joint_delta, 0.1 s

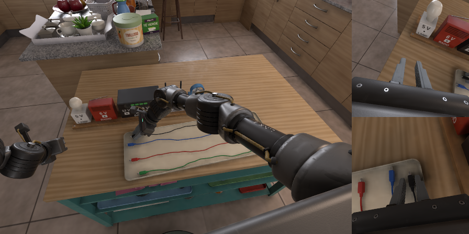R joints 64 -3 -86 28 -49 18 -149, 627 41 22, 3 63 -78, 100 -5 0, 22. L joints 60 54 -80 116 -50 -59 -49, 572 319 151, 71 6 -71, 9 -100 0, 22. Torso joints 820. Camera 125 -20 712, 62 -17 -77, -27 -96 0

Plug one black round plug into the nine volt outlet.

R501497496493500506498500
